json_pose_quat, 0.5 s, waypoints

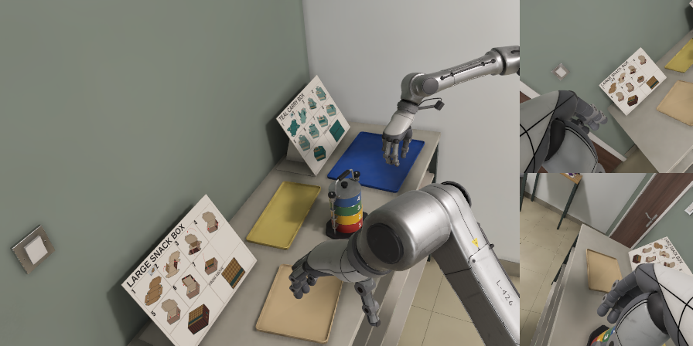R 455 -464 1102, -1 0 -100, 64 77 0, 32, tips 15 27 134, 25 74 135, 7 75 135, -11 44 72. L 603 349 1393, 0 -1 -100, -87 50 0, 104, tips 9 10 133, 25 -112 135, 6 -113 135, -11 -113 131. Base. Camera 558 852 1995, 22 -80 -56, -98 -16 -15
{"right": {"position": [0.455, -0.464, 1.102], "rotation": [0.004, -0.340, -0.941, 0.000], "gripper": 0.032, "thumb": [0.015, 0.027, 0.134], "index": [0.025, 0.074, 0.135], "middle": [0.007, 0.075, 0.135], "ring": [-0.011, 0.044, 0.072]}, "left": {"position": [0.603, 0.349, 1.393], "rotation": [0.001, 0.501, -0.865, 0.003], "gripper": 0.104, "thumb": [0.009, 0.010, 0.133], "index": [0.025, -0.112, 0.135], "middle": [0.006, -0.113, 0.135], "ring": [-0.011, -0.113, 0.131]}, "base": [0.000, 0.000, 0.000]}

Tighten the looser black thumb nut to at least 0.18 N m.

{"right": {"position": [0.535, -0.511, 1.084], "rotation": [0.001, -0.594, -0.805, 0.001], "gripper": 0.031, "thumb": [0.014, 0.026, 0.134], "index": [0.025, 0.073, 0.135]}, "left": {"rotation": [0.001, 0.501, -0.865, 0.002]}}
